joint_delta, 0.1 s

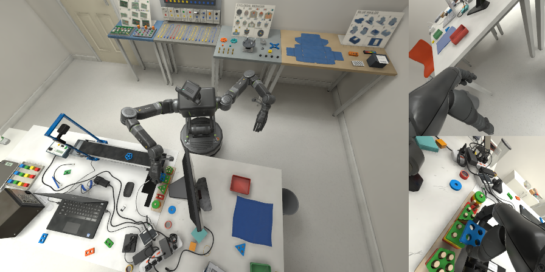R joints -29 136 50 99 82 -61 68, 639 -269 100, 0 -1 -100, 97 -25 0, 47, tips 14 15 124, 24 78 125, 6 78 125, -10 43 56, -22 42 51. L joints 105 140 -73 127 124 -69 -39, 248 472 72, 0 0 -100, -91 42 0, 96, tips 15 12 123, 21 -106 124, 4 -106 125, -13 -107 122, -28 -104 102. Torso joints 83. Base. Camera 909 52 1163, -47 -1 -88, 5 100 -3

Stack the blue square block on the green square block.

R472526508499477496564485t501517497i499491499m500492498r500500500l501499501 L500500499500500500500500
